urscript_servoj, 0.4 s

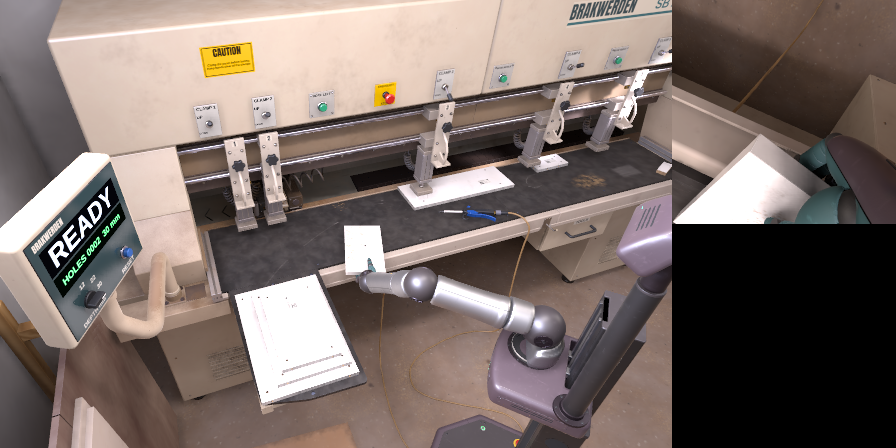R joints -10 80 -34 66 -47 23 -67, 699 -278 9, 46 -89 1, 0 -1 -100, 12, tips 15 32 124, 21 59 126, 4 60 125, -13 59 122, -28 59 110. Torso joints 783. Base. Camera 213 967 1327, 35 -68 -64, -89 -46 0
servoj([-0.1732, 1.4023, -0.6009, 1.1464, -0.8164, 0.3979, -1.1616])
rq_move(223)
set_thumb([0.015, 0.032, 0.124])
set_index([0.021, 0.059, 0.126])
set_middle([0.004, 0.060, 0.125])
set_ring([-0.013, 0.059, 0.122])
set_little([-0.028, 0.059, 0.110])
set_torso([0.783])
set_base([0.000, 0.000, 0.0000])

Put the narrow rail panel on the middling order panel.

servoj([-0.3213, 1.4650, -0.7859, 1.1930, -0.8612, 0.4541, -0.9898])
rq_move(255)
set_thumb([0.019, 0.068, 0.108])
set_index([0.020, 0.041, 0.118])
set_middle([0.005, 0.053, 0.122])
set_ring([-0.012, 0.053, 0.120])
set_little([-0.027, 0.055, 0.109])
set_base([0.000, 0.000, -0.0001])
